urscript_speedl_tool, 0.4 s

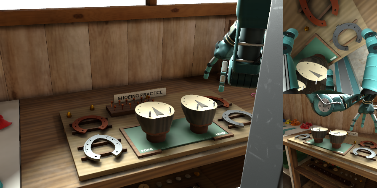R 321 374 1046, 0 100 -1, 64 0 -77, 148, tips 0 -84 153, 73 42 153, -73 42 153. Base. Camera 1417, 0 38 92, 100 0 0

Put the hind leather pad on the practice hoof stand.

speedl(in_tool([0.001, 0.001, 0.000, 0.00, 0.02, 0.00]), a=5)
rq_move(0)
set_thumb([0.000, 0.000, 0.000])
set_index([0.000, 0.000, 0.000])
set_middle([0.000, 0.000, 0.000])
set_base([0.107, 0.006, 0.276])
